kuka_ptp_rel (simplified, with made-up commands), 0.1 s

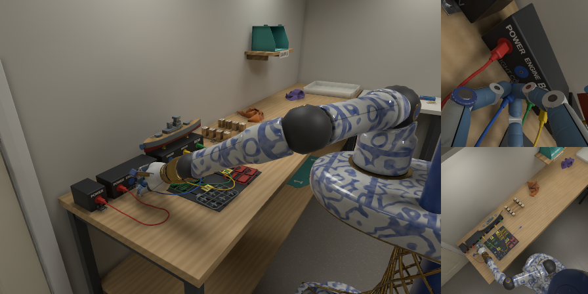R joints -73 85 -58 81 23 -1 115, 693 320 44, 87 -4 -49, 21 -87 44, 6, tips 0 -13 146, 4 2 145, -12 8 146. Torso joints 576. Base. Camera 49 826 514, 51 -76 -41, -83 -55 0

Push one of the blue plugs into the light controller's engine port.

PTP_REL {A1 0.43, A2 0.18, A3 -0.24, A4 -1.17, A5 0.01, A6 0.77, A7 -0.04}
GRIP(0.0)
SET_thumb({thumb_x -1.0, thumb_y 1.6, thumb_z -0.8})
SET_middle({middle_x 1.7, middle_y -1.2, middle_z -1.8})
